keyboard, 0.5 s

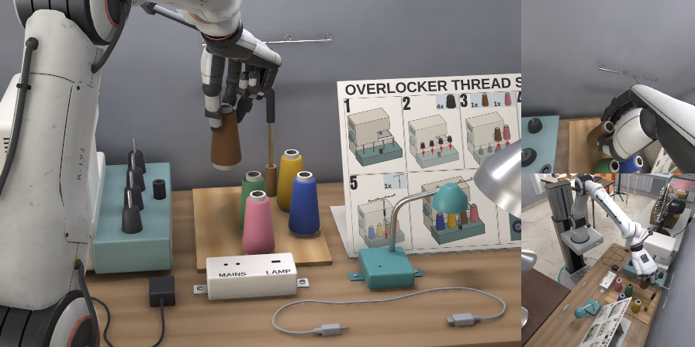R -68 549 1410, -13 99 9, 49 -1 87, 32, tips 21 39 176, 34 91 178, 9 93 178, -14 58 83, -30 58 75. Base. Camera 746, -1 43 90, 100 1 0

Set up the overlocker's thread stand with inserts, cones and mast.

> a109 r43 s10 q16 x15 ring 0 2 -2 little -1 1 -2
